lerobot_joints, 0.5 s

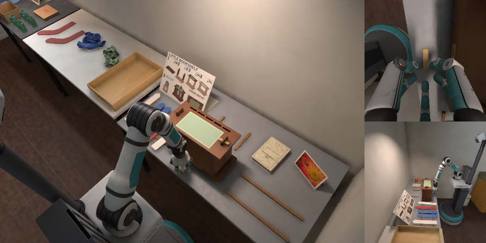R joints -13 42 122 1 16 72, 467 93 61, 0 0 -100, 51 -86 0, 39, tips 0 -28 147, 26 -8 146, 16 23 146, -16 22 146, -26 -9 146. Torso joints 746. Base. Camera 57 -441 1365, 40 46 -79, 67 -73 -9
{"j1.pos": -12.7, "j2.pos": 41.8, "j3.pos": 121.8, "j4.pos": 0.6, "j5.pos": 16.4, "j6.pos": 71.5, "grip.pos": 25, "thumb_x.pos": 0.0, "thumb_y.pos": -28.3, "thumb_z.pos": 146.7, "index_x.pos": 26.4, "index_y.pos": -8.3, "index_z.pos": 146.0, "middle_x.pos": 16.4, "middle_y.pos": 22.6, "middle_z.pos": 146.3, "ring_x.pos": -15.9, "ring_y.pos": 21.9, "ring_z.pos": 146.1, "little_x.pos": -26.5, "little_y.pos": -8.7, "little_z.pos": 146.3, "t1.pos": 746.2, "forward.pos": 0.0, "left.pos": 0.0, "turn_left.pos": 0.0}

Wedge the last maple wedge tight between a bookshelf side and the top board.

{"j1.pos": -12.5, "j2.pos": 43.3, "j3.pos": 121.1, "j4.pos": 0.7, "j5.pos": 15.4, "j6.pos": 71.3, "grip.pos": 25, "thumb_x.pos": 0.0, "thumb_y.pos": -28.4, "thumb_z.pos": 146.1, "index_x.pos": 26.7, "index_y.pos": -8.3, "index_z.pos": 146.1, "middle_x.pos": 16.6, "middle_y.pos": 22.8, "middle_z.pos": 146.4, "ring_x.pos": -16.1, "ring_y.pos": 22.3, "ring_z.pos": 146.1, "little_x.pos": -26.6, "little_y.pos": -8.6, "little_z.pos": 146.2, "t1.pos": 746.2, "forward.pos": -0.1, "left.pos": 0.0, "turn_left.pos": 0.0}
